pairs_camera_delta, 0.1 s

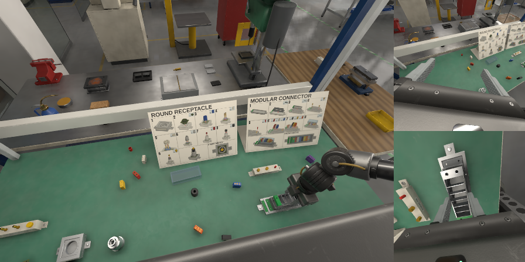R 399 279 735, 0 62 79, 19 77 -61, 40. L -547 155 329, 26 -35 90, 92 36 -12, 110. Base. Head -11 52. Camera 829, 0 -62 -79

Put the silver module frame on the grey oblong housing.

R: position x=+0 y=+4 z=+3 rotation rx=+0.1 ry=+0.0 rz=+0.0 grip=-40 | L: position x=+0 y=+0 z=+0 | base forward=+0 left=+0 turn_left=+0.0
